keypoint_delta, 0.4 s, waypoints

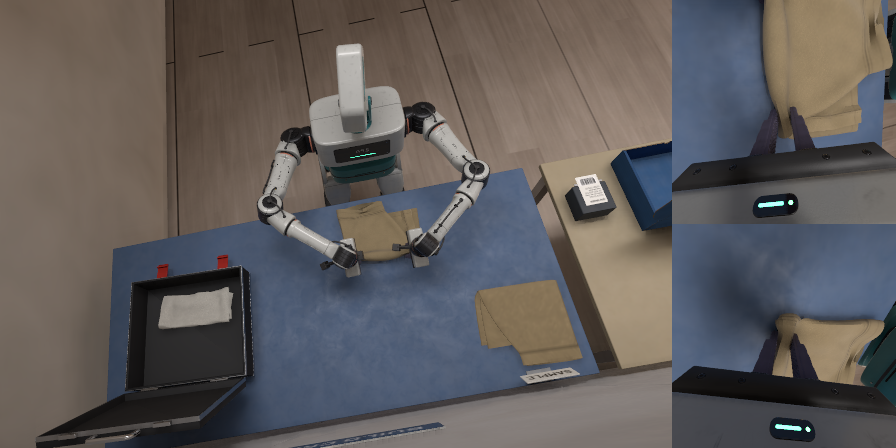R -100 1535 464, 9 96 28, -16 -26 95, 23. L 91 1535 483, -18 96 23, -15 -26 95, 23. Base. Camera 1556, -11 92 36, 99 12 0

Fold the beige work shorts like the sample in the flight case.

R499500503501499502503501494 L500500502501501496499499504 B500500500
